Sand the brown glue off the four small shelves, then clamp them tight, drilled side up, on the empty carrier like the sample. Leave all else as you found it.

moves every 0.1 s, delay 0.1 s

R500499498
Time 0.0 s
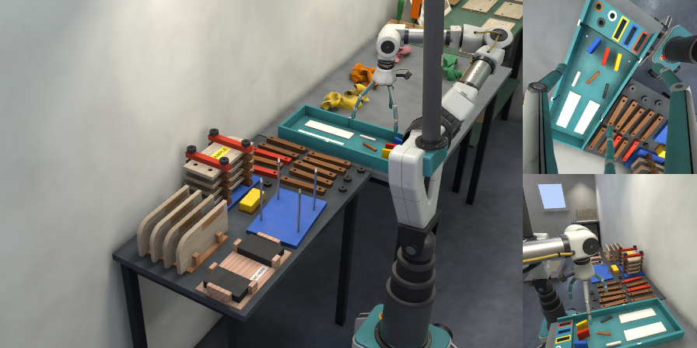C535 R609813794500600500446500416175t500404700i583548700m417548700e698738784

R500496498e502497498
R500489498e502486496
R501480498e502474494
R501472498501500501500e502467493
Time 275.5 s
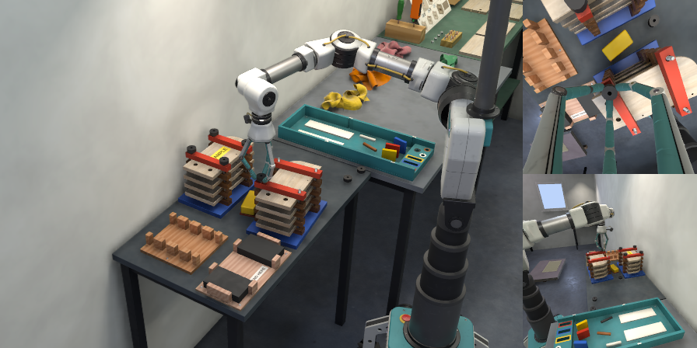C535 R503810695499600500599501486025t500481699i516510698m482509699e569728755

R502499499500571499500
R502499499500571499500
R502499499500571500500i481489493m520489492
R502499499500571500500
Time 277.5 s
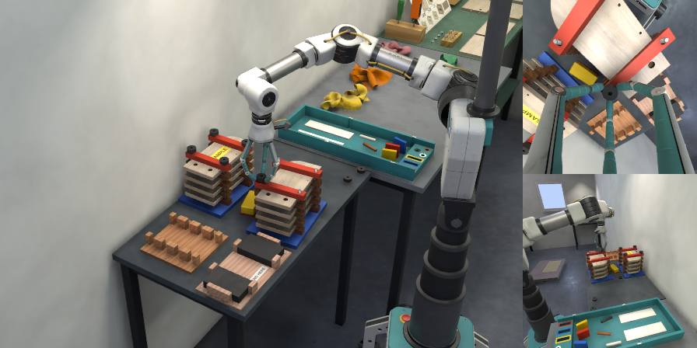C535 R503810695500600500503500400032t500479699i519511699m480511699e569724754

R500499498500426500500t500495500m496503500
R501499499500426500500m498501500e499508502
R501499499500426500500
R501499499501425500500m500499500
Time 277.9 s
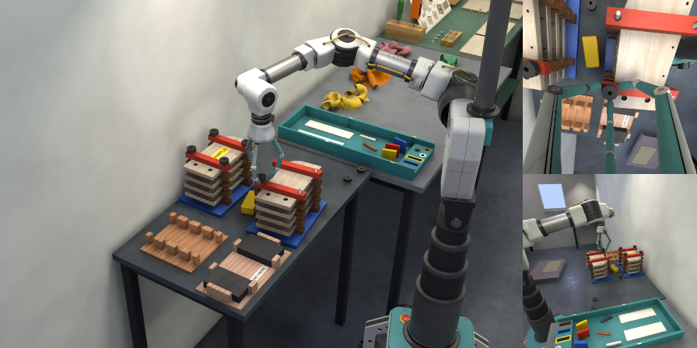C535 R503810695500600500579500439040t500474699i523513699m477514699e568727754

R501499498501425500500
R501499498500425500500
R501499499500426500500
R501498499500426500500
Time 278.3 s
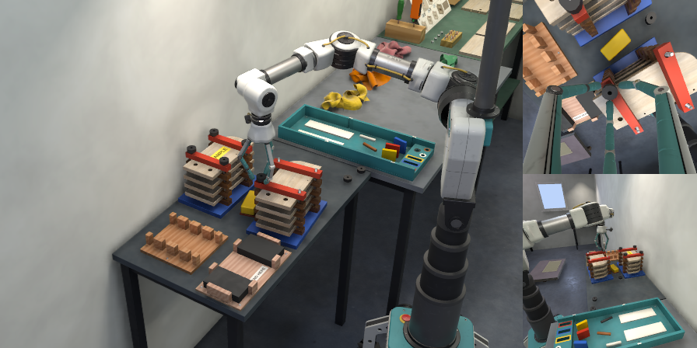C535 R503810694500600500597500524040t500474699i523513699m477513699e568730755

R501498499500426500500e500503501
R501499498500426500500
R501499499500426500500
R501500499500425500500
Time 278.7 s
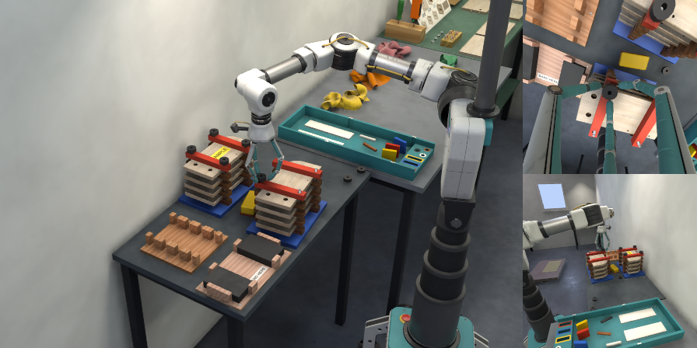C535 R503810694500600500542500591040t500474699i523513699m477513699e568731755

R501499499500425500500
R501499499500426500500
R501499499500426500500
R501499499500426500500
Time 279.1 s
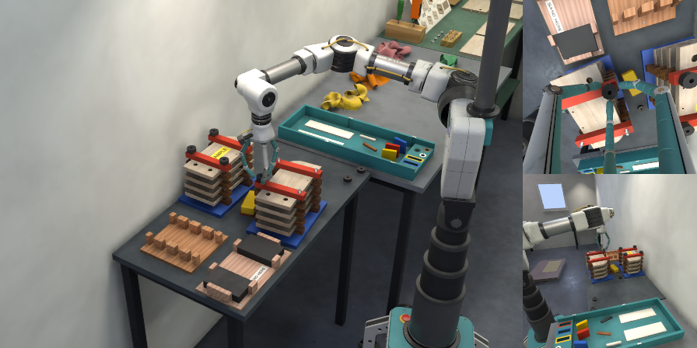C535 R503810694500600500456500590040t500474699i523513699m477513699e568734756

R501499499500425500500
R501498499500425500500
R501498498500426500500
R501499498501426500500e499501498
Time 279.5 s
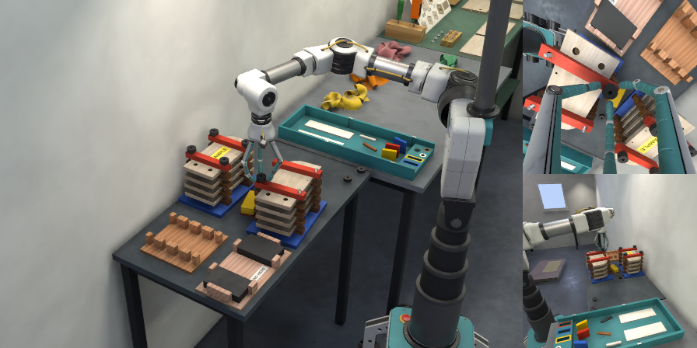C535 R503810694500600500402500521040t500474699i523513699m477513699e568736756

R501499498501430500500
R501499498500450500500
R501499499500474500500
hold
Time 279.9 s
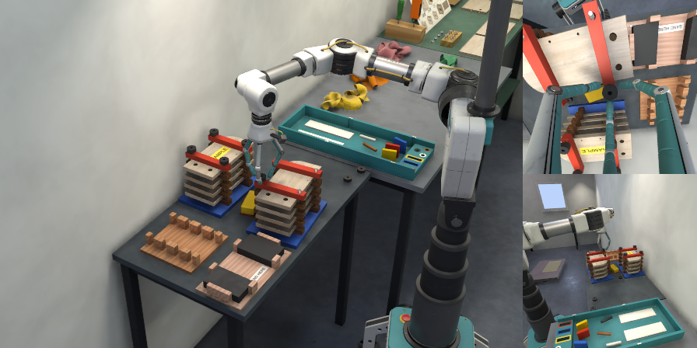C535 R503810694500600500409500458040t500474699i523513699m477513699e567736756

hold
hold
R501499498500502500500t500502500i498499500m502499500
R501499498500509500500t500507500i494496500m507496500
R501499498500529500500t500511500i490494500m510495500
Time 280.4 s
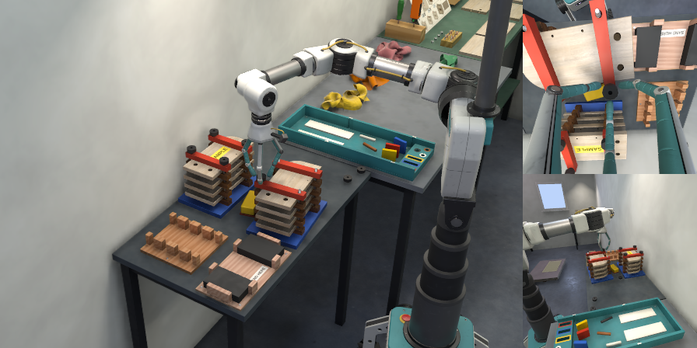C535 R503810694500600500409500458038t500475699i522513699m478513699e567736756

R501499499500551500500t500506500i495497500m505497500
R501499499500566500500t500503499i495498498m505497498
R501499499500572500500t500509496i487493494m512492494
R501499499500574500500t500515494i479489492m519488492
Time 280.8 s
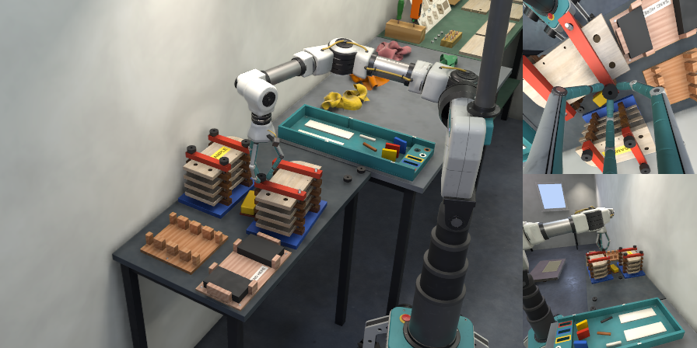C535 R503810694500600500401500516028t500480699i518510699m483511699e568735756

R501499499500575501500i480490493m517488493e500495500
R501498499500575501500
R501498499500575500500t500513496
R501498499500574500500
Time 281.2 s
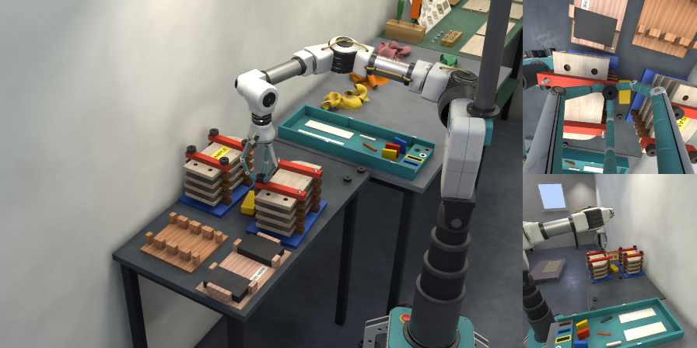C535 R503810694500600500451500587026t500481698i517509699m484510698e568733756

R501498499500574500500
R501498499500574500500
R501498499500575500500e501493499
R501498499500575500500
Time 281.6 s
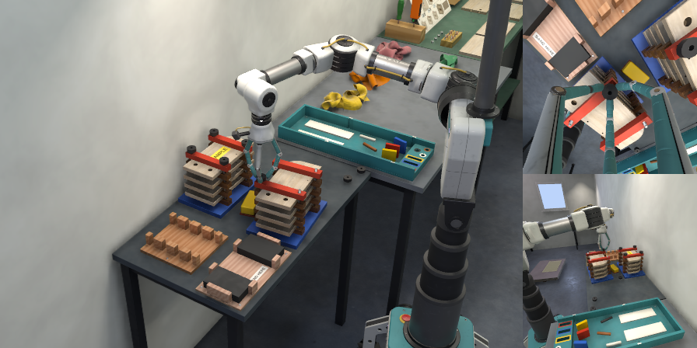C535 R503810694500600500537500593026t500481698i517509699m483510698e568732755

R501498499500575500500
R501498499500575500500
R501498499500574500500
R501498499500574500500
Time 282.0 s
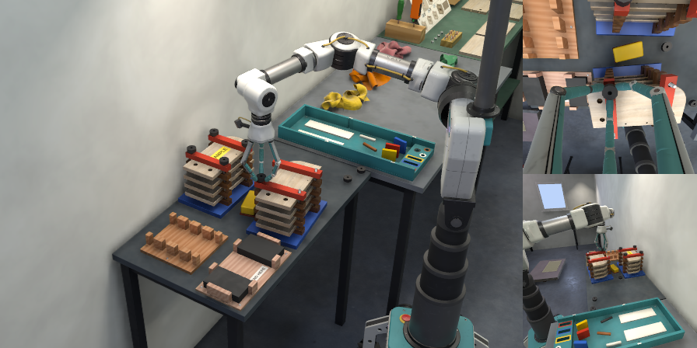C535 R503810694500600500596500529026t500481698i517509699m483509698e568730755

R501498499500574500500
R501498499500575500500e501492498
R501498499501575500500
R501498499501575500500
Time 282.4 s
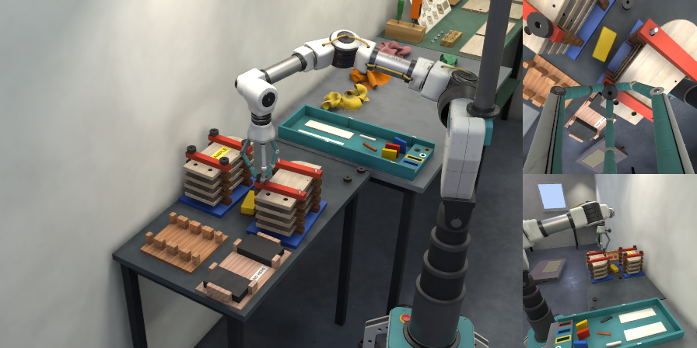C535 R503810694500600500583500444026t500481698i517509699m483510698e568727754

R501498499500575500500
R501498499500574501500
R501498499500574500500
R501498499500574500500
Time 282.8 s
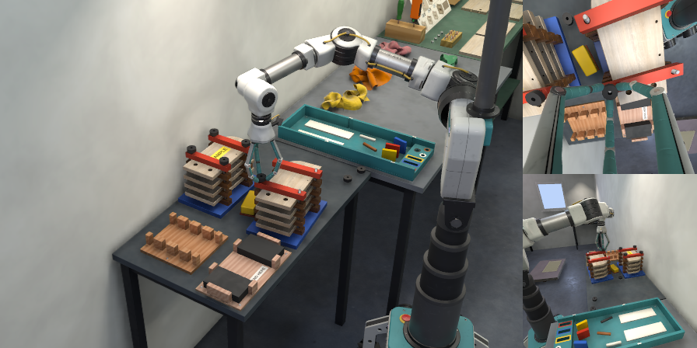C535 R503810694500600500508500400026t500481698i517510699m483510698e569724754

R501498499500571500500e501491496
R501498499500550500500
R501498499500526500500
hold
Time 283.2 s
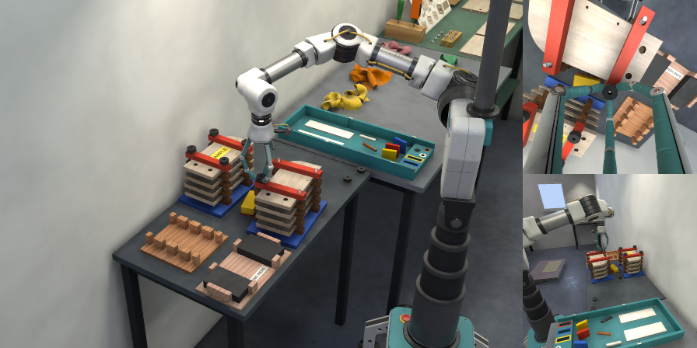C535 R503810694500600500439500421026t500481698i517509699m483510698e569722752

hold
hold
R501498499500498500500t500510497i485493495m513491495
R501498499500492500500t500503499i495498499m504497499
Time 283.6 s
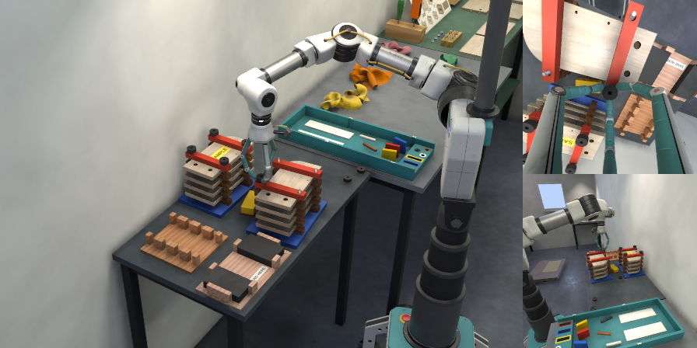C535 R503810694500600500436500423026t500481698i517509699m483510698e569722753

R501498499500471500500t500499500i501500500m499500500
R501498499501449500500t500499500i501500500m499501500
R501498499501434500500t500498500i502500500m499501500
R501499499500428500500t500498500i502500500m499501500
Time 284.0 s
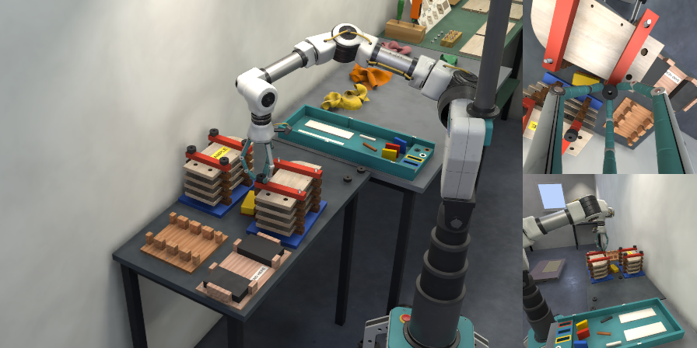C535 R503810694500600500470500405030t500479698i519511699m481510699e569724753

R501499498500426500500t500497500i503501500m498502500
R501499498500426500500m498502500
R501499498500426500500t500498500i502502500m497502500
R501499498500426500500t500498501e499507501
